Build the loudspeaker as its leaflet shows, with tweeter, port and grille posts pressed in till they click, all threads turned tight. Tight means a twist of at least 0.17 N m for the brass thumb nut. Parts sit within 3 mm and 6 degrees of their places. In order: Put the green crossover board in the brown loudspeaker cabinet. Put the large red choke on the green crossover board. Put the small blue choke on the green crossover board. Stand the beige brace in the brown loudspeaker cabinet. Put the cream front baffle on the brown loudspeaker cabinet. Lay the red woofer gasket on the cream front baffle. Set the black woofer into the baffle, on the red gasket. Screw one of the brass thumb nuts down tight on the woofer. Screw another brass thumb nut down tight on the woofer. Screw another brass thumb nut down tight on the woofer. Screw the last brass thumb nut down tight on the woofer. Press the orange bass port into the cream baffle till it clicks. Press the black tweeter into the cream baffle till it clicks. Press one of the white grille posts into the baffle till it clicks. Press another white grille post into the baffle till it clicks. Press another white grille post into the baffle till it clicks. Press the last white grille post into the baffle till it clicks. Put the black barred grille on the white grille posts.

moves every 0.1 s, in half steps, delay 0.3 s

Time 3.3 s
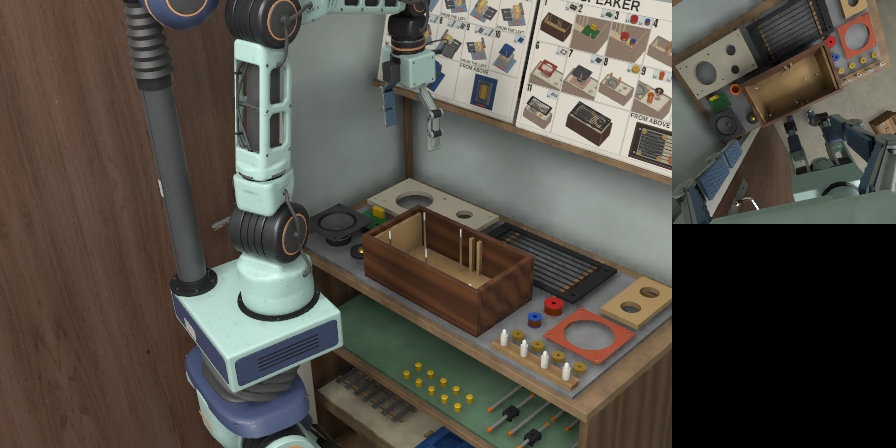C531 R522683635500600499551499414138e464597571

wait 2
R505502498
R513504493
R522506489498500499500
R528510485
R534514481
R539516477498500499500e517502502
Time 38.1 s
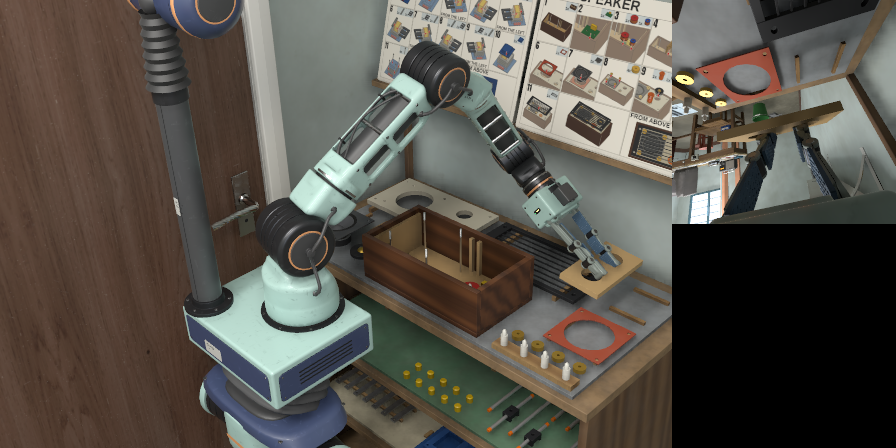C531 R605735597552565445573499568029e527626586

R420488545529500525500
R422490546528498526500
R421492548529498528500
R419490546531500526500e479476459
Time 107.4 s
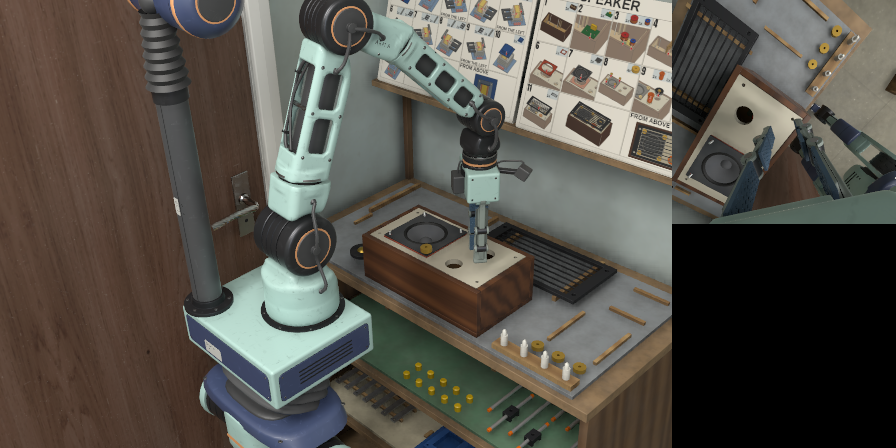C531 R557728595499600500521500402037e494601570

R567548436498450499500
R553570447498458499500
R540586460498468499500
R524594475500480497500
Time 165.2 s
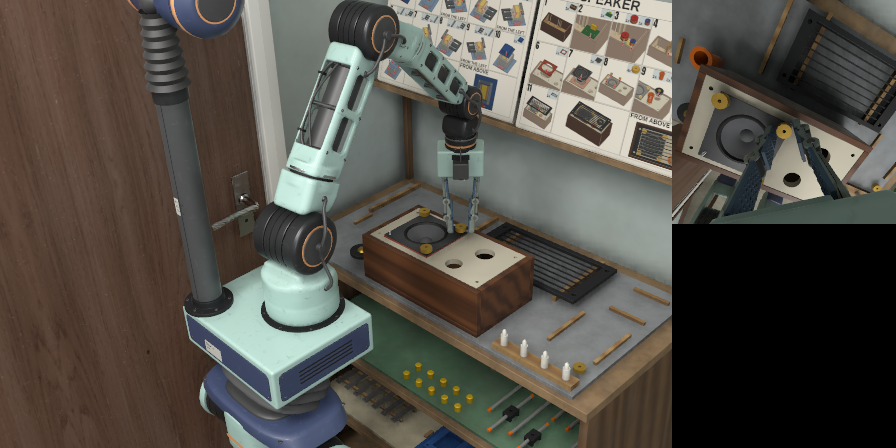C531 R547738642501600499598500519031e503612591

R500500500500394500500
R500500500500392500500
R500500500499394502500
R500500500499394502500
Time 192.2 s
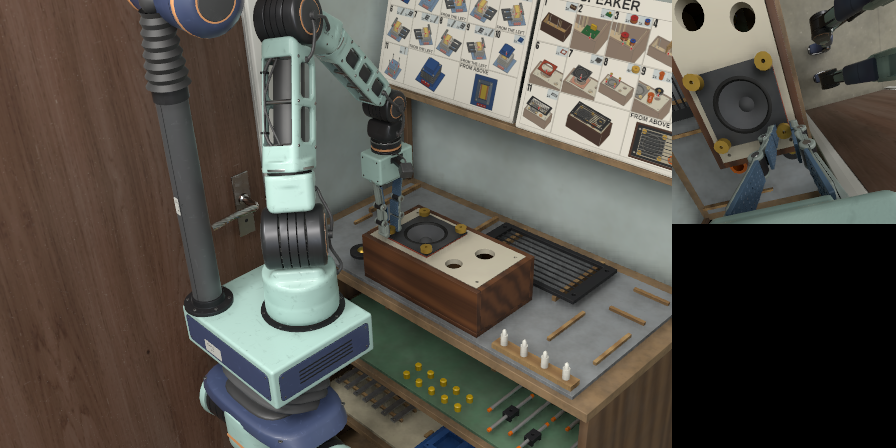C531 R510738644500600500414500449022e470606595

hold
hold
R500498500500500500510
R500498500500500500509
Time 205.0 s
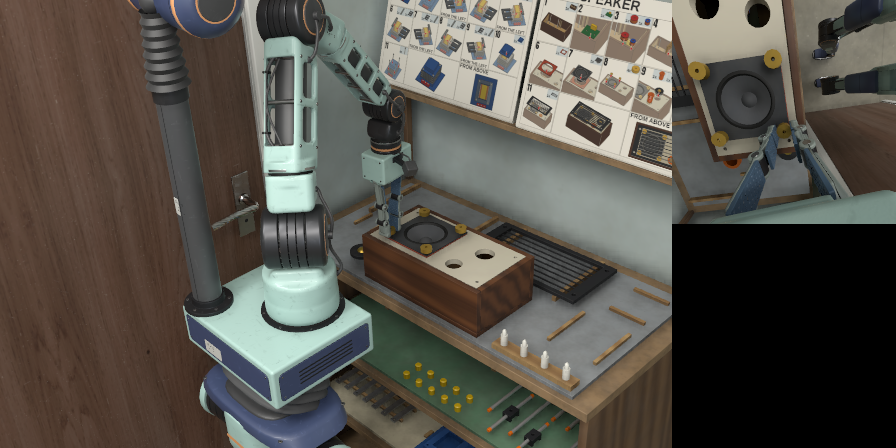C531 R510738644500600499415500448023e471606595

R500498500500528500500
hold
hold
R500498500500500500510
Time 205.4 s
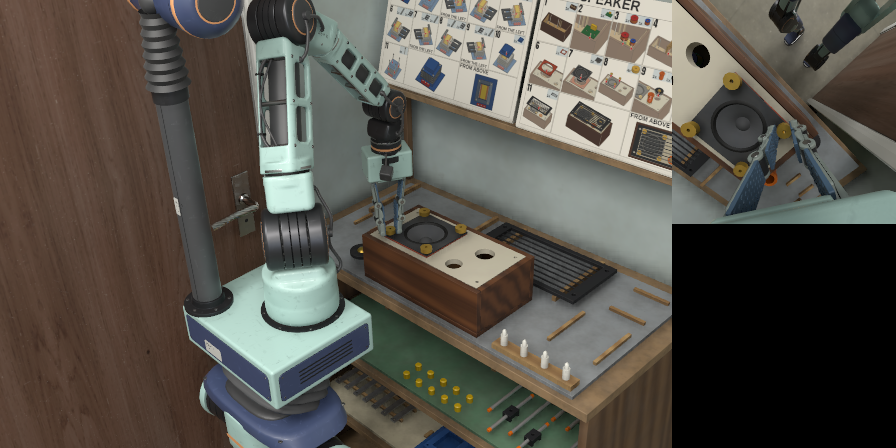C531 R510738644500600500402500481023e469607596

R500498500500500500508
hold
hold
R500502500500494500500
R500502500500470500500
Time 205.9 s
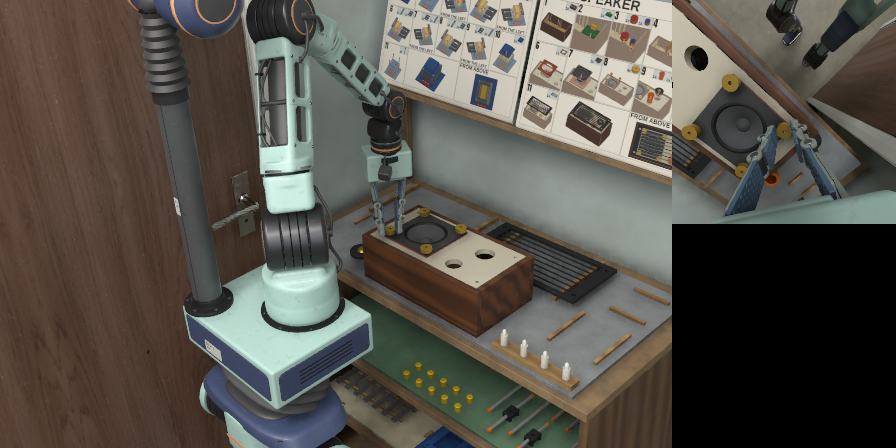C531 R510737644500600500402500481031e468607596

R500500500500440500500
R500500500500414500500
R500500500500398500500
R500500500500392500500
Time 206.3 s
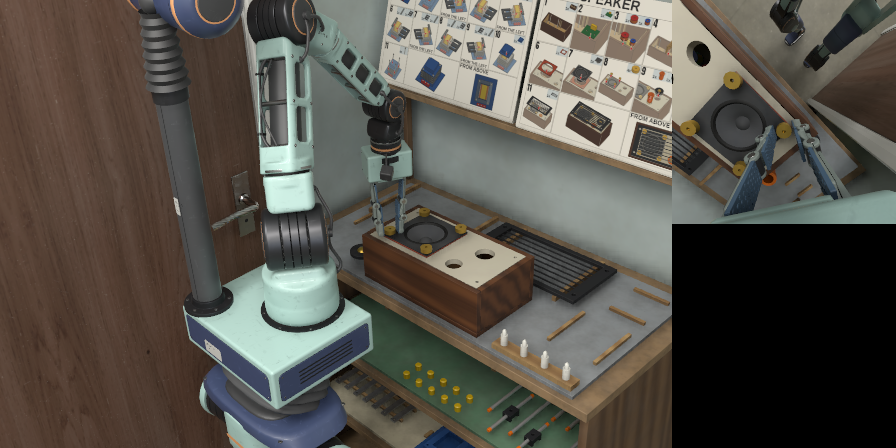C531 R510738644500600500408500460031e470606595

R500500500500390500500
R500500500500390500500
R500500500500388500500
R500500500500390500500
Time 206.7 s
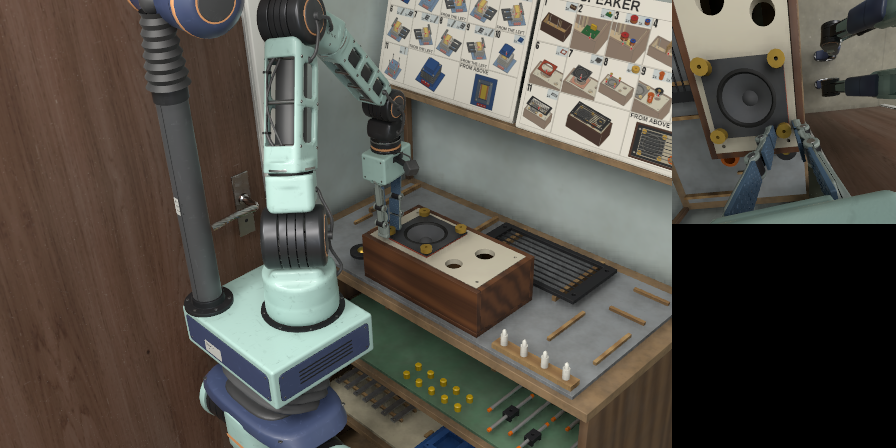C531 R510738644500600499455500411031e475605593

R500500500500392500500
R500500500500388500500
R500500500500390500500
R500500500500390500500
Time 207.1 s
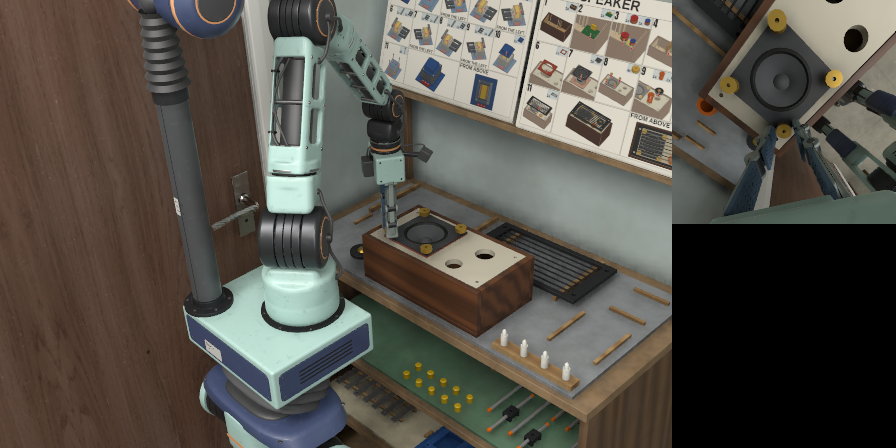C531 R510738644501600500535499406031e479605591

R500500500500388500500
R500500500500390500500
R500500500500390500500
R500500500500388500500
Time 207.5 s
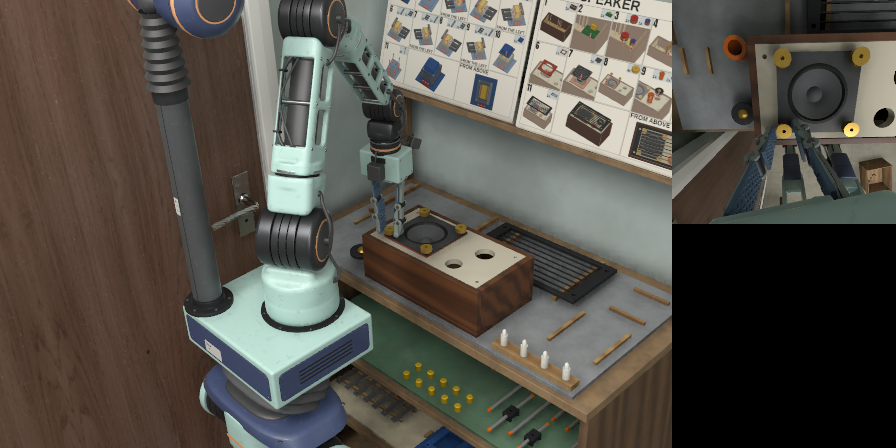C531 R510738644501600500596499472031e484605588

R500500500500388500500e512500497
R500500500500392500500
R500500500500388500500
R501500498498388499500
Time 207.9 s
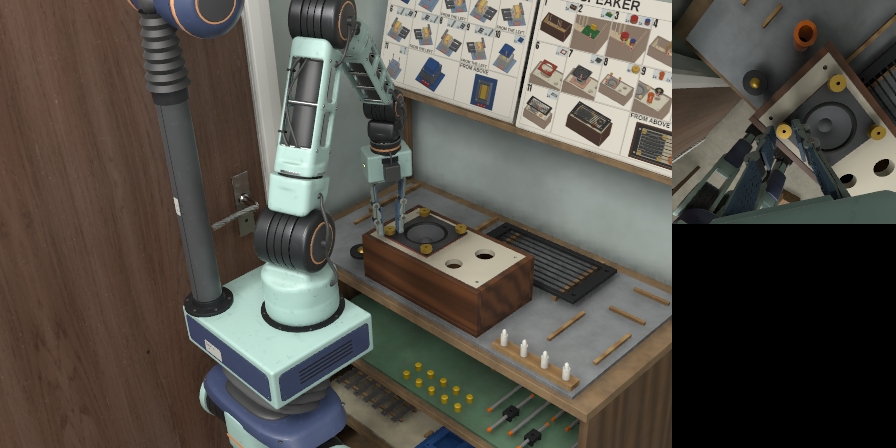C531 R510738644501600500591500542031e487605587

R500500500500390500500
R497500500500392500500
R500500500500390500500
R500500500500388500500
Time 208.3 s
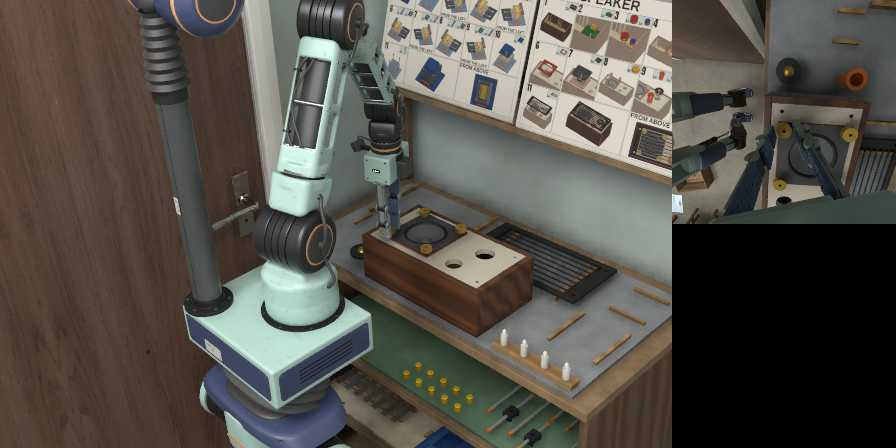C531 R509738644501600500520500598031e491605585

R500500500500392500500
R500500500500406500500
R500500500500432500488
R500500500500486500500
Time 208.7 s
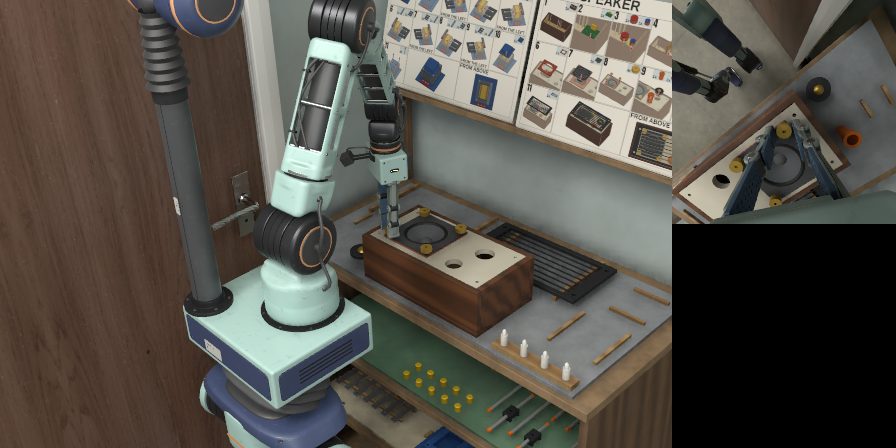C531 R509738644500600500442501581031e496606583

R500500500500544500500
R500500500500584500500
R500500500500604500500
R500500500500610500500
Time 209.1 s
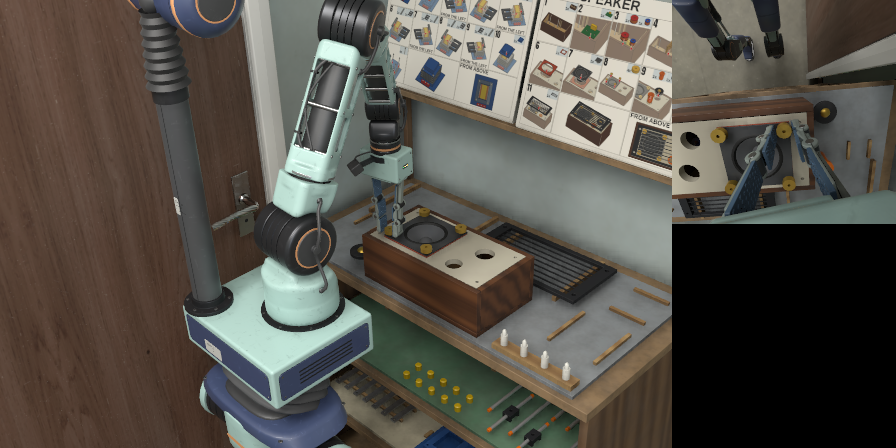C531 R509738644501600500426501567024e497606583

R500500500500612500495
R500500500500610500500
R500500500500610500500
R501500498500612500500
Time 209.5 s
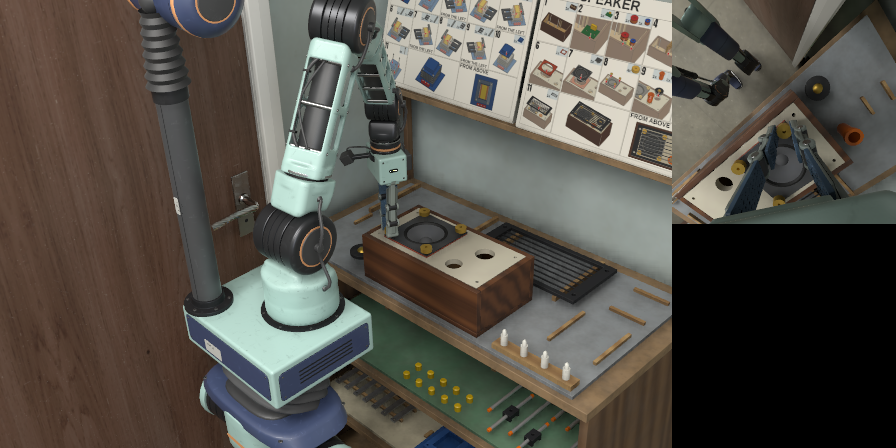C531 R509738644500600500494500600023e492605585

R501500498500610500500
R501500498500610500500
R501500498500612500500
R501500498500608500500e474500511
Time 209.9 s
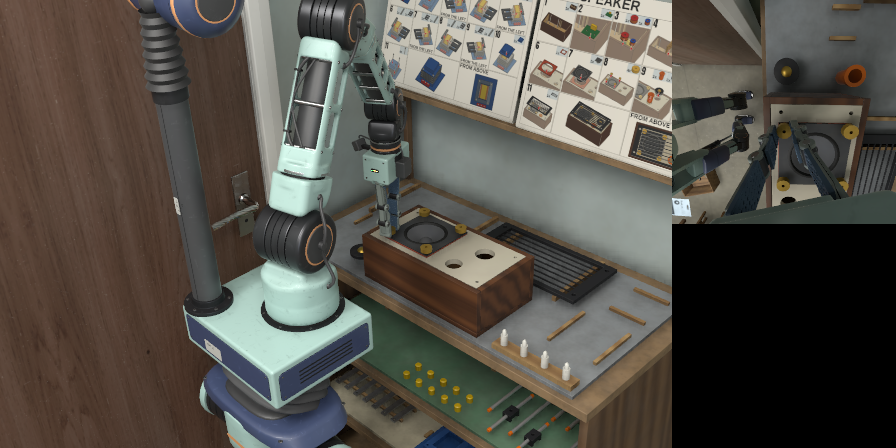C531 R509738644500600500569500573023e488605587

R500500497500610500500
R498500499500610500500
R498500499500610500500
R498500499499610502500
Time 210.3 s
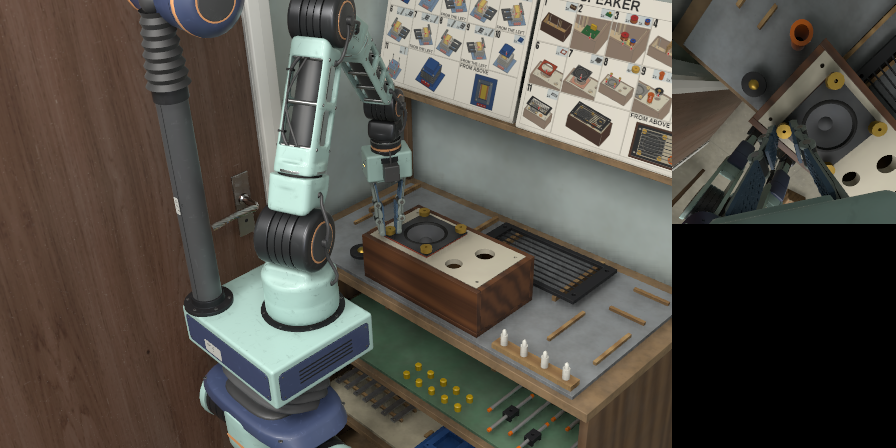C531 R510738644500600500600500499023e484605589

R498500499499610502500
R498498499500610500500
R498498499500610500500
R498498499500610500500
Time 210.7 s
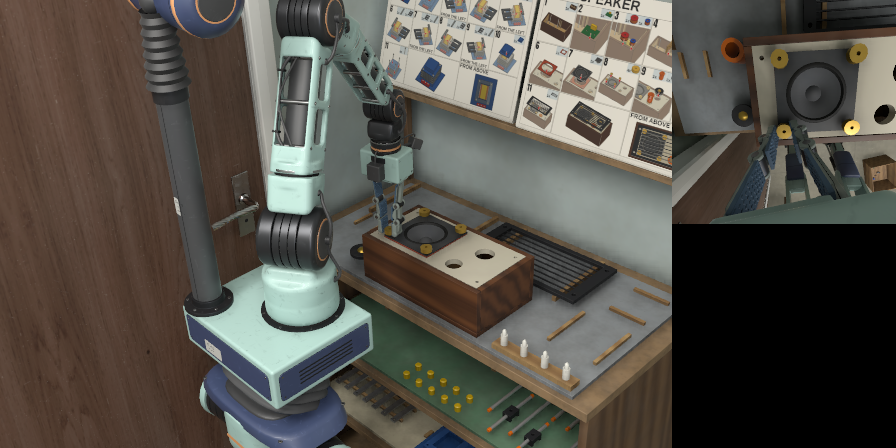C531 R510738644500600500559500419023e480605591

R498498499500610500500
R498498499500610500500
R498498499500612500500
R498498499500612500500
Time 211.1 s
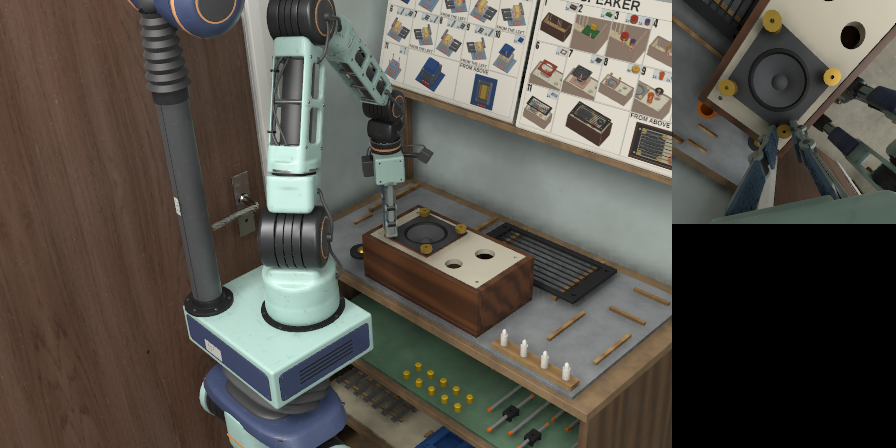C531 R510738644501600500481500402023e476605592

R500498500500610500500
R499498502500594500500
R499498502500576500500e476506512
R499498502500544500500
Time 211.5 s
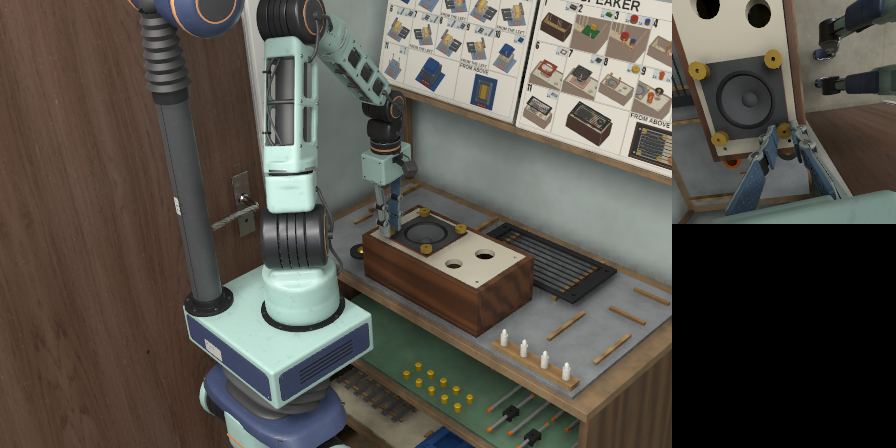C531 R510738644501600499415500447023e471606595

R500498500500516500500
hold
hold
R500498500500500500510
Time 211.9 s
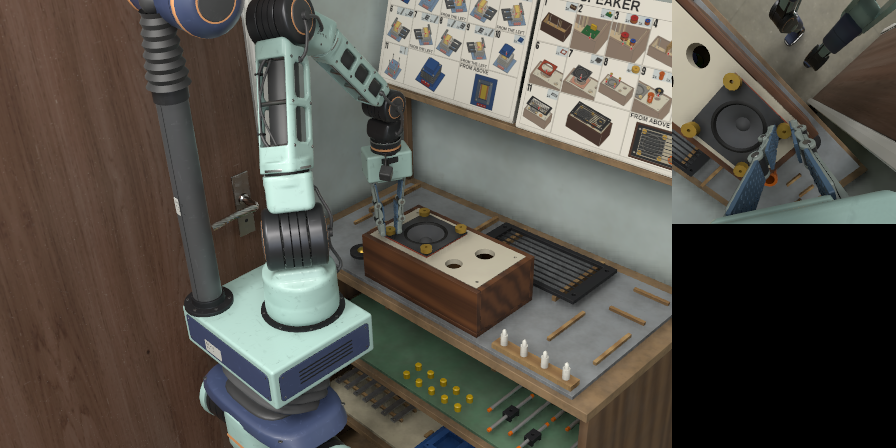C531 R510738644501600499402500481023e468607596

R500498500500500500508
hold
hold
R500500500500484500500
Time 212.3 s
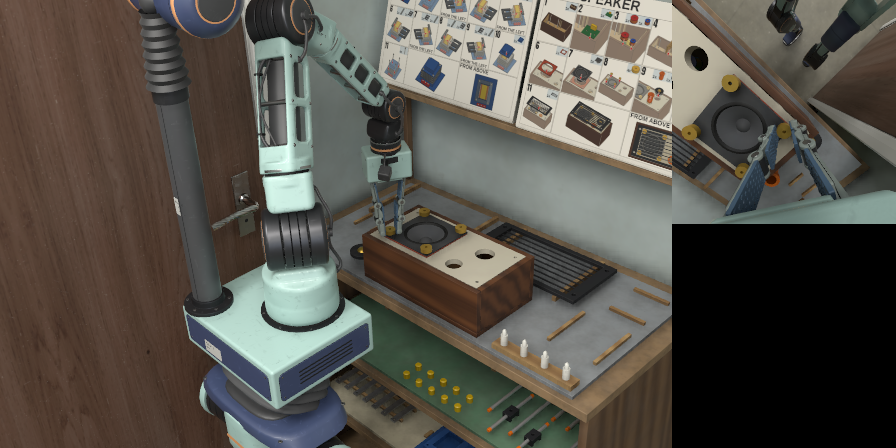C531 R510737644501600499402500481028e468607596

R500500500500454500500
R500500500500426500500
R500500500500406500500
R500502500500394500500
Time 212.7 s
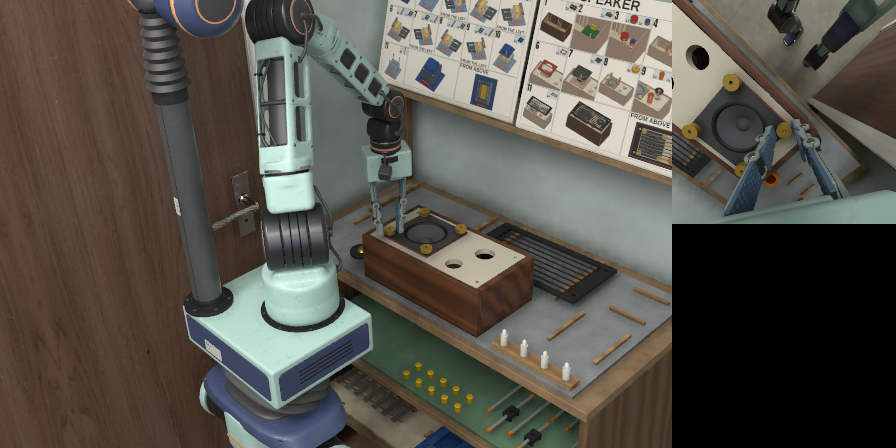C531 R510737644501600499404500473031e469607596

R500500500500390500500
R500500500500390500500
R500500500500390500500
R500500500500390500500
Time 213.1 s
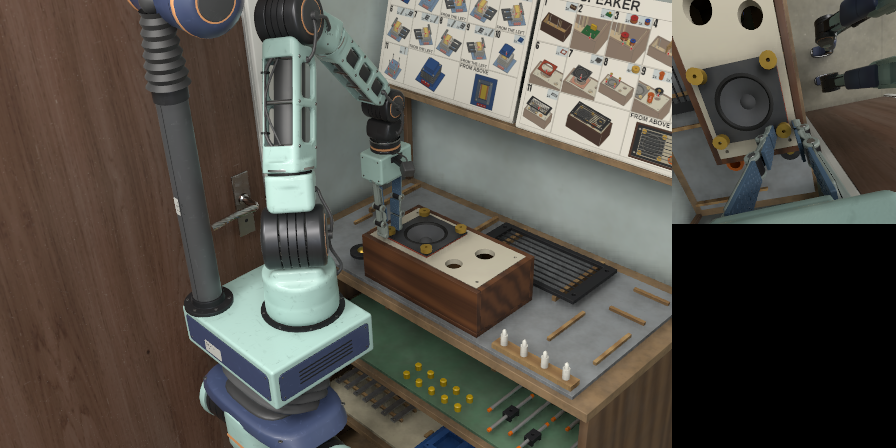C531 R510738644501600500454500411031e474605593

R500500500499390502500
R500500500499390502500
R500500500500390500500
R500500500500388500500
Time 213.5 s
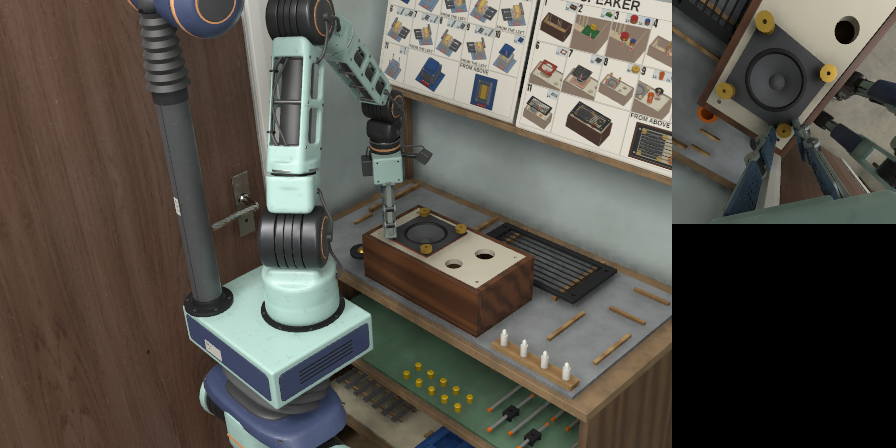C531 R509738644501600500535499406031e479605591

R500500500500390500500
R500500500500390500500
R500500500500390500500
R500500500500390500500
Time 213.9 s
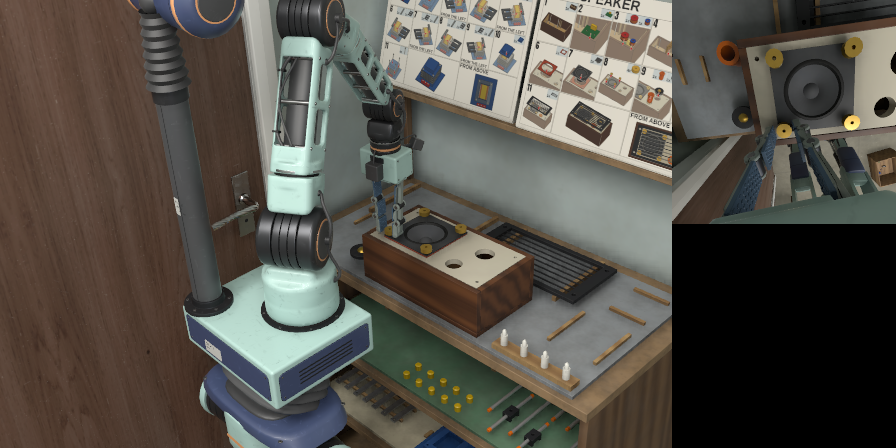C531 R509738644500600499588499453031e483605589

R500500500500388500500
R500500500500388500500
R500500500500388500500
R500500500500390500500e514500495
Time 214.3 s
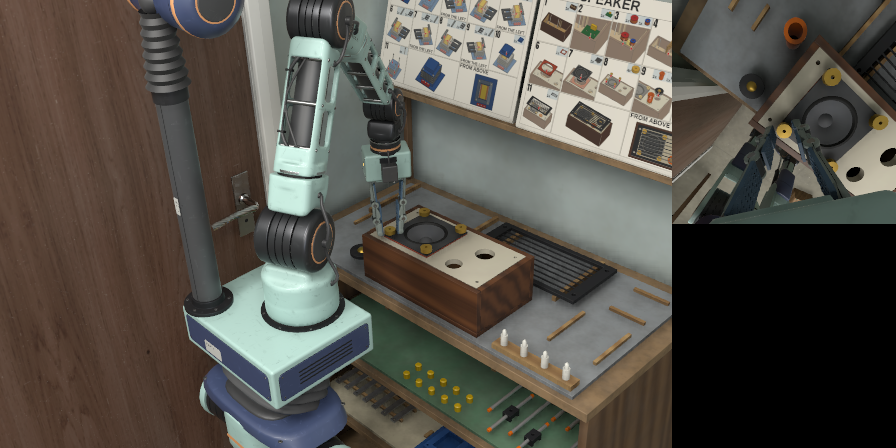C531 R509738644501600500591500542031e487605587

R500500500500390500500
R498500499500390500500
R501500498500390500500
R500500500500388500500
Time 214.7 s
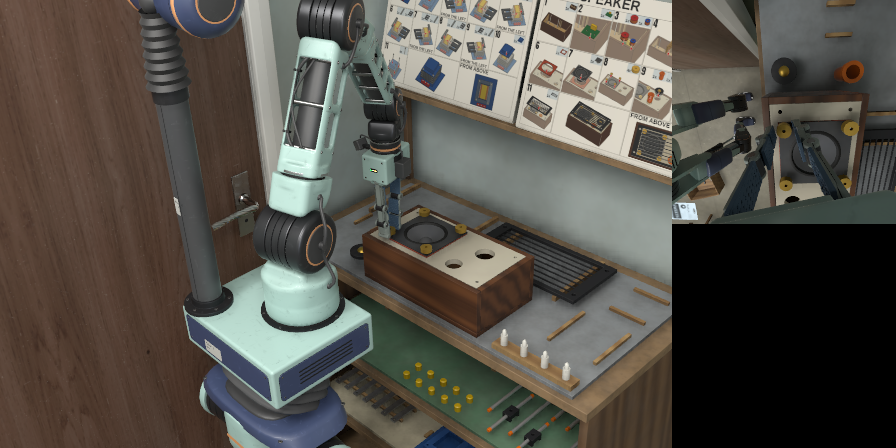C531 R509738644501600500530500596031e491605586

R500500500500392500500
R500500500500400500500
R500500500500412500500
R500500500500454500484
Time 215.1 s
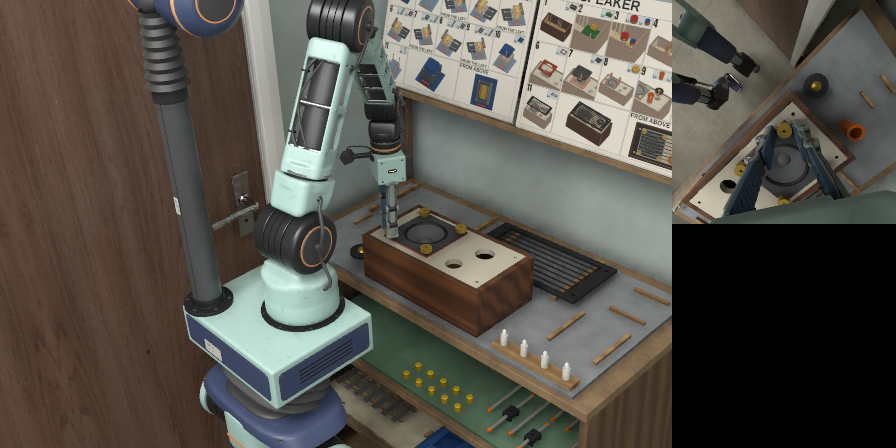C531 R509738644501600500450500587031e495605583

R500500500500514500500
R499500502500564500500
R500500500500590500500
R500500500500602500500
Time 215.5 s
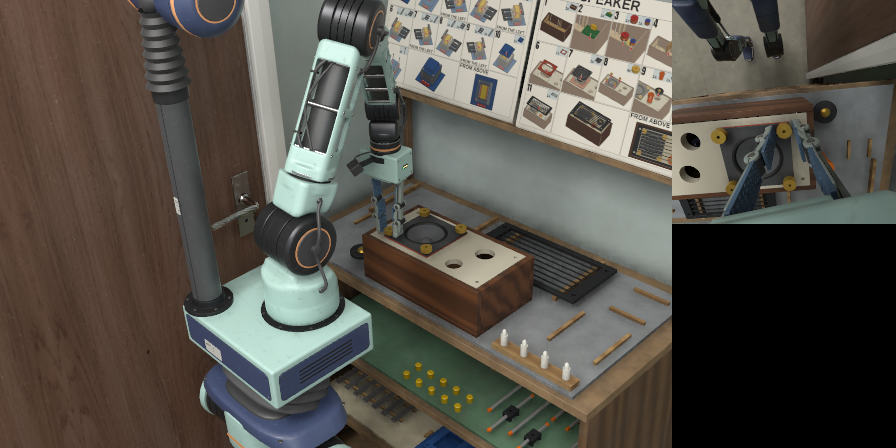C531 R509738644501600500423501563028e497606583

R500500500500604500500
R500500500500604500500
R500500500500604500500
R501500498500606500500
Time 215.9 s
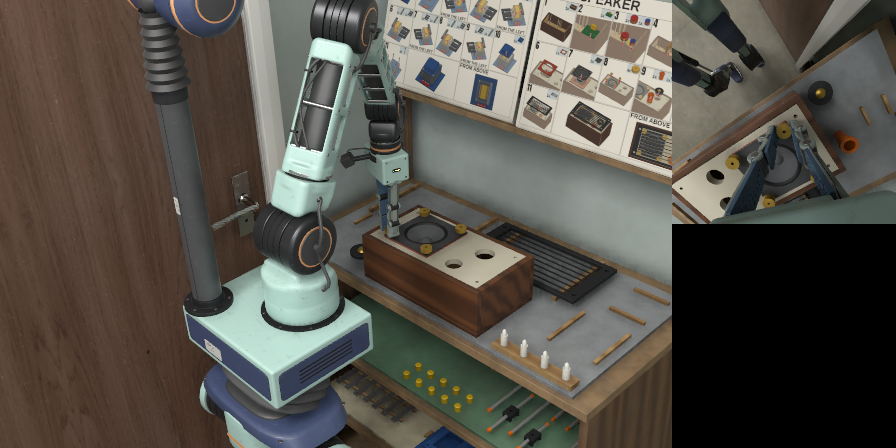C531 R509738644500600500479500598023e493605584

R501500498500606500500
R500500500500604500500
R500500500500602500490
R500500500500604500500
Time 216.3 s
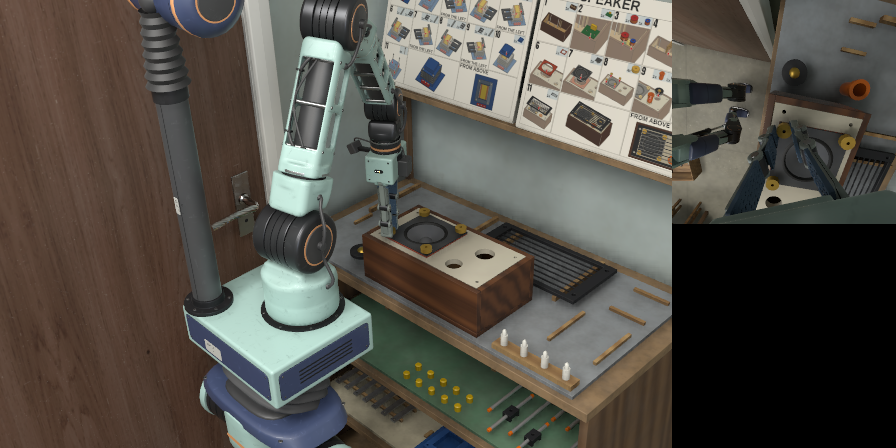C531 R509738644500600500554500584022e489605586

R500500500500606500500
R500500500500604500500e477500510
R500498500499604502500
R498498499500604500500
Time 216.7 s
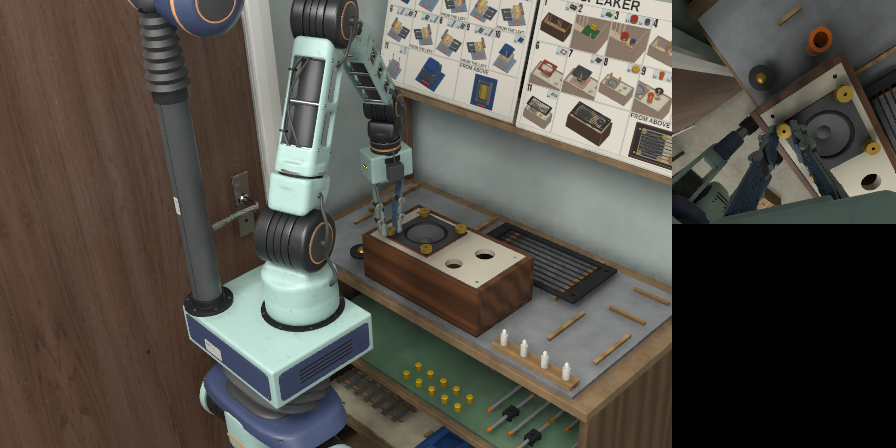C531 R509738644501600500597499522022e486604588

R498498499500606500500
R498498499500606500500
R498498499500604500500
R498498499500604500500
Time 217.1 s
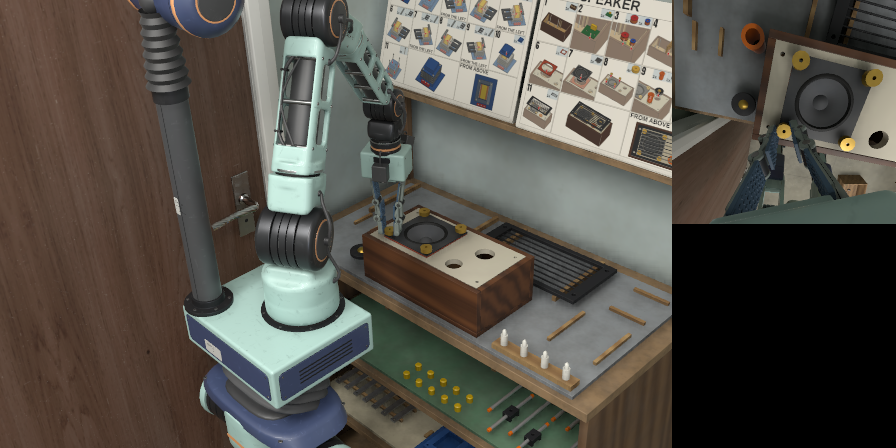C531 R510738644501600500584499446022e481605590

R498498499500604500500
R498498499500604500500
R498498499500604500500
R498498499500604500500
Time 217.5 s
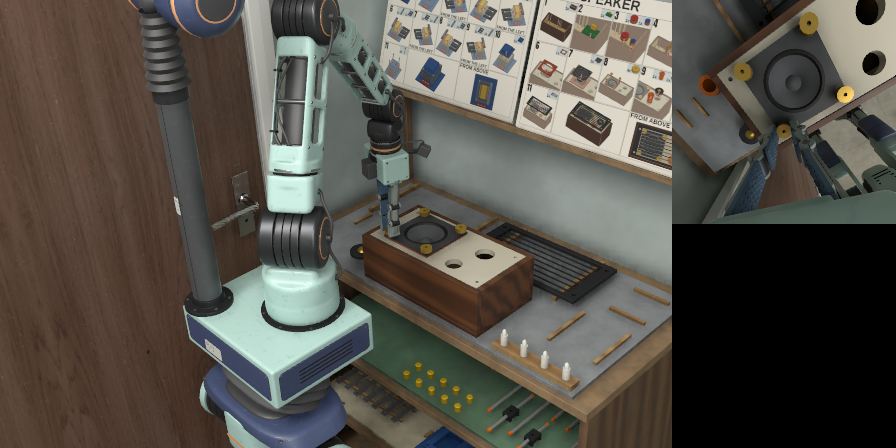C531 R510738644501600499513499401022e478605592

R498498499500604500500
R498498499500596500500e474504511
R500498500500582500500
R500498500500558500500
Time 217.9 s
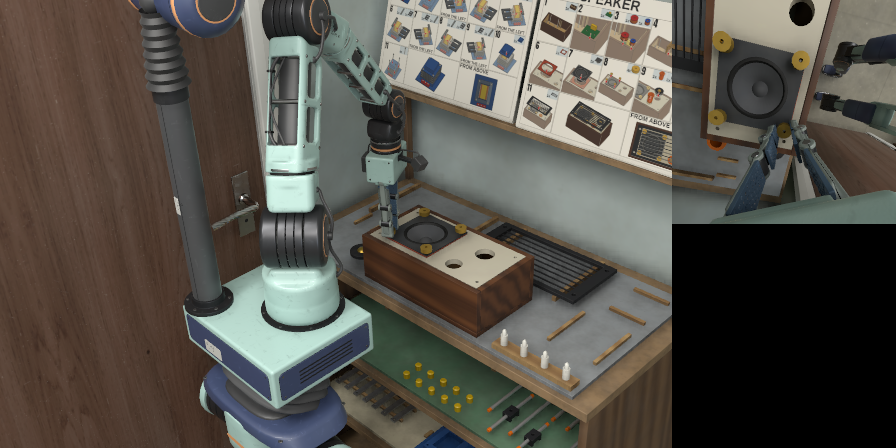C531 R510738644500600499440500420022e474606594

R500498500500530500500
hold
hold
R500498500500502500510
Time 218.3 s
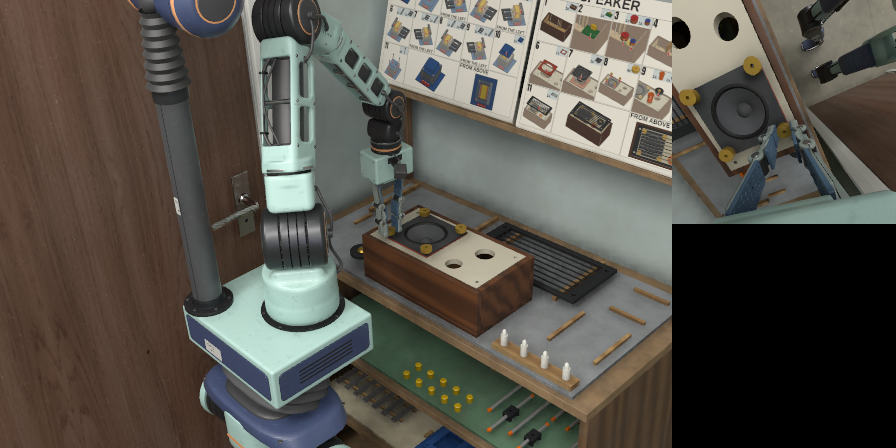C531 R510738644500600499413500452022e470606595

hold
hold
hold
R500498500
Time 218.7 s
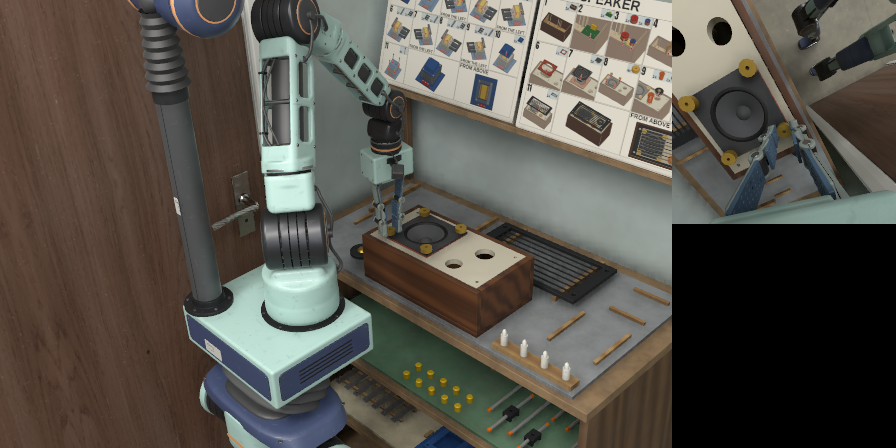C531 R510737644500600499412500452032e470606595

R500482500
R500464503500494500500
R502464514500476500500
R508476526500456500526
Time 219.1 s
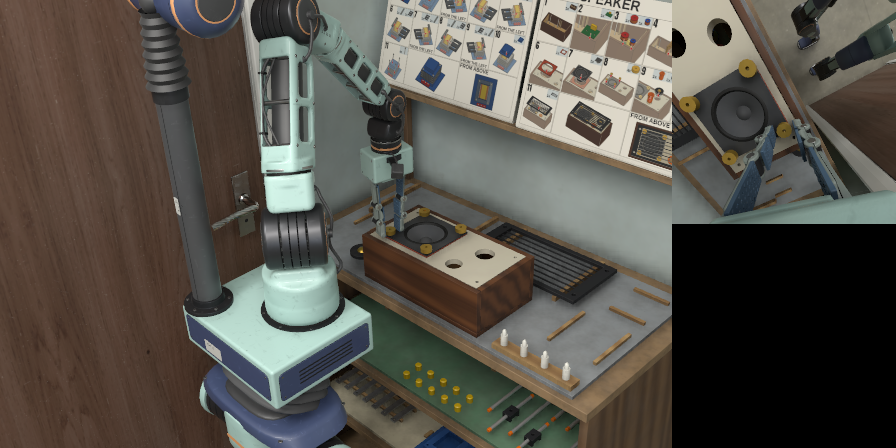C531 R510735644500600499412500452032e470606594

R511490541500436500500
R514498551500420500500
R516500555500412500500
R516500555500410500500
